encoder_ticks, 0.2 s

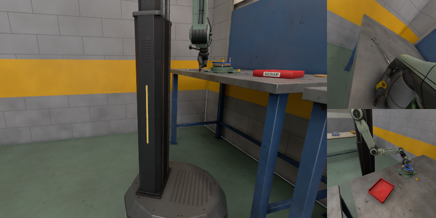R joints -88 15 84 2 -62 -3, 80 608 866, 0 0 -100, -1 100 0, 6, tips 23 38 128, 24 72 131, 8 53 77, -13 51 68. Torso joints 746. Base. Camera 141 -896 942, -23 94 -26, 97 24 1
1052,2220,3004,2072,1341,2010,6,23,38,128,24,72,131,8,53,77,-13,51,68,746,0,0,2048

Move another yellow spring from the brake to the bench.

1052,2219,3005,2072,1341,2010,0,23,39,127,24,70,130,8,53,76,-13,51,68,746,0,0,2048
